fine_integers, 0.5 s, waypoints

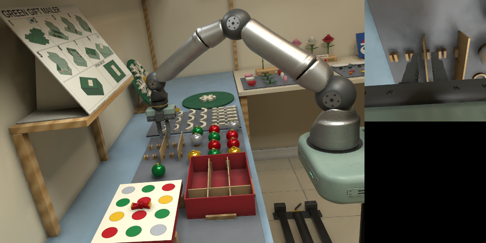R 625 -190 61, 0 0 -100, -100 1 0, 20. Base. Camera 384 972 551, 13 -93 -35, -99 -8 -14
62482,-19003,6081,-22084,22284,3,2008,0,0,0

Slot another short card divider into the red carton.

62460,-18999,5199,-21983,22487,24,1922,2,-54,0
